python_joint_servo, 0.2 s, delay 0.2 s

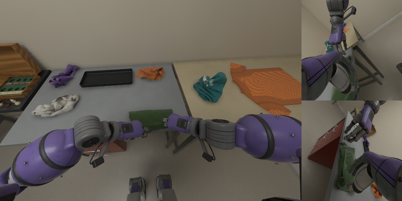R joints 58 71 -84 144 6 -44 20, 320 -131 874, 41 -11 -91, 37 93 5, 27, tips 15 26 125, 23 68 125, 7 68 126, -10 40 66. L joints 30 47 -45 140 45 -63 -16, 277 42 874, 11 -6 -99, -21 97 -8, 30, tips 15 -24 124, 24 -70 125, 7 -69 125, -10 -40 66. Torso joints 465. Base. Head -5 55. Camera 143 -6 1342, 57 -5 -82, -9 -100 0
right.servo_j([1.019, 1.242, -1.471, 2.510, 0.100, -0.776, 0.342])
right.gripper.move(0.027)
right.move_thumb(0.015, 0.026, 0.125)
right.move_index(0.023, 0.068, 0.125)
right.move_middle(0.007, 0.068, 0.126)
right.move_ring(-0.010, 0.040, 0.066)
left.servo_j([0.532, 0.822, -0.790, 2.439, 0.785, -1.094, -0.280])
left.gripper.move(0.030)
left.move_thumb(0.015, -0.024, 0.124)
left.move_index(0.024, -0.070, 0.125)
left.move_middle(0.007, -0.069, 0.125)
left.move_ring(-0.010, -0.040, 0.066)
torso.move(0.465)
base.move(0.000, 0.000, 0.000)
head.move(-0.086, 0.958)

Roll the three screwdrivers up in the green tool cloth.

right.servo_j([1.090, 1.418, -1.423, 2.470, 0.418, -0.559, 0.388])
left.servo_j([0.465, 0.973, -0.639, 2.468, 0.885, -0.986, -0.180])
left.move_index(0.024, -0.069, 0.125)
left.move_middle(0.007, -0.070, 0.125)
left.move_ring(-0.010, -0.040, 0.065)
